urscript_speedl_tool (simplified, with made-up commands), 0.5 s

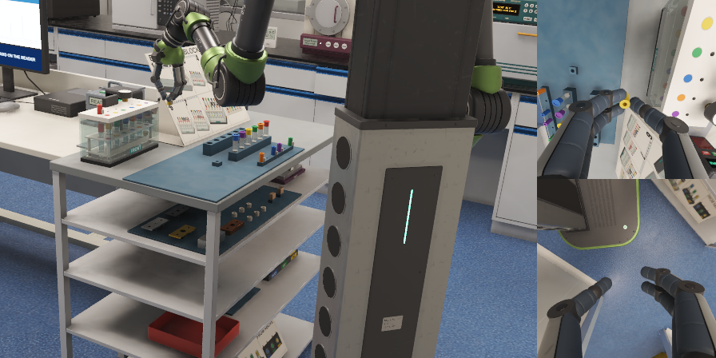R 410 722 1534, 0 100 0, -32 0 95, 39, tips 0 -29 145, 12 28 147, -12 28 147. L -255 392 1769, 1 100 0, -91 1 41, 4, tips 0 12 146, 12 -9 147, -12 -9 147. Base. Camera 1435, 2 33 94, 100 -7 0

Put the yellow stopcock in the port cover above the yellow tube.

right: speedl(in_tool([0.001, 0.000, 0.000, 0.00, 0.00, 0.00]), a=5)
right: rq_move(175)
right: set_thumb([0.000, 0.000, 0.000])
right: set_index([0.000, 0.000, 0.000])
right: set_middle([0.000, 0.000, 0.000])
left: speedl(in_tool([0.148, 0.170, -0.012, 0.00, 0.01, -0.02]), a=5)
left: rq_move(255)
left: set_thumb([0.000, 0.000, 0.000])
left: set_index([0.000, 0.000, 0.000])
left: set_middle([0.000, 0.000, 0.000])
set_base([0.000, 0.000, 0.000])
